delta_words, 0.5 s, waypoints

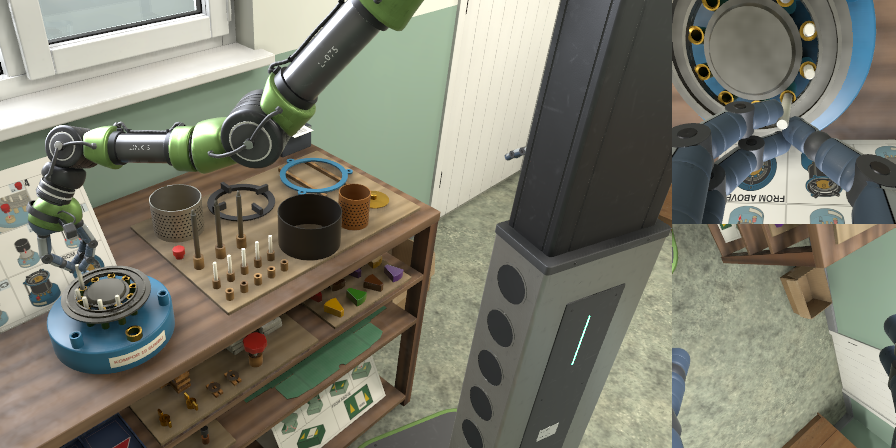R 452 683 1169, -26 84 48, -41 -55 73, 126, tips 0 -75 146, 12 74 147, -12 74 147. L -471 748 922, 11 99 0, -81 9 -58, 0, tips 0 8 144, 12 -9 146, -12 -2 145. Base. Camera 909, 2 57 82, 100 -3 0

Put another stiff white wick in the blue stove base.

R right 0i500500500m500500500 L down 15 tipaway 0 open 1t500495497i500508497m500502499 B500500500
